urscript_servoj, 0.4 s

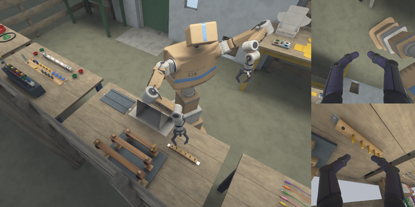R joints 101 47 -123 102 -52 -17 73, 470 -354 981, 37 -3 -93, 34 93 10, 52, tips 0 -40 146, 0 28 147. L joints 145 35 -117 126 -73 37 -127, 308 262 1204, 2 4 -100, -53 -85 -5, 20, tips 0 19 146, 0 -18 147. Torso joints 617. Base. Camera 925 -723 2200, -57 23 -79, 42 91 -4
servoj([1.7670, 0.8275, -2.1517, 1.7804, -0.9065, -0.2893, 1.2659]) # right
rq_move(151) # right
set_thumb([0.000, -0.040, 0.146]) # right
set_index([0.000, 0.028, 0.147]) # right
servoj([2.5295, 0.6175, -2.0476, 2.1912, -1.2766, 0.6537, -2.2206]) # left
rq_move(214) # left
set_thumb([0.000, 0.019, 0.146]) # left
set_index([0.000, -0.018, 0.147]) # left
set_torso([0.617])
set_base([0.000, 0.000, 0.0000])

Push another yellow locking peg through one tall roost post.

servoj([1.7063, 0.8030, -2.1709, 1.7115, -0.6983, -0.3248, 0.9027]) # right
rq_move(202) # right
set_thumb([0.000, -0.023, 0.146]) # right
set_index([0.000, 0.020, 0.147]) # right
rq_move(213) # left
set_index([0.000, -0.019, 0.147]) # left
set_base([0.000, 0.000, 0.0005])
